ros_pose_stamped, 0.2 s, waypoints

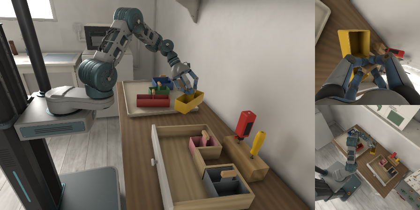R 660 -8 196, 37 -60 -71, -34 -80 49, 12, tips 0 -10 155, 18 0 156, 0 21 156, -12 0 156. Base. Camera 267 -742 562, 25 84 -49, 97 -26 5
pose: {position: {x: 0.6600, y: -0.0078, z: 0.1957}, orientation: {x: 0.919, y: -0.108, z: 0.235, w: 0.297}}
gripper: {position: 0.0118}
thumb: {thumb_x: 0.0000, thumb_y: -0.0096, thumb_z: 0.1549}
index: {index_x: 0.0184, index_y: 0.0000, index_z: 0.1555}
middle: {middle_x: 0.0000, middle_y: 0.0212, middle_z: 0.1556}
ring: {ring_x: -0.0118, ring_y: 0.0000, ring_z: 0.1559}
base: {forward: 0.0000, left: 0.0000, turn_left: 0.000}

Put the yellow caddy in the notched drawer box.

pose: {position: {x: 0.6475, y: -0.0403, z: 0.1954}, orientation: {x: 0.904, y: -0.187, z: 0.210, w: 0.322}}
gripper: {position: 0.0000}
thumb: {thumb_x: 0.0000, thumb_y: 0.0133, thumb_z: 0.1389}
index: {index_x: -0.0195, index_y: 0.0000, index_z: 0.1266}
middle: {middle_x: 0.0000, middle_y: -0.0158, middle_z: 0.1296}
ring: {ring_x: 0.0262, ring_y: 0.0000, ring_z: 0.1249}
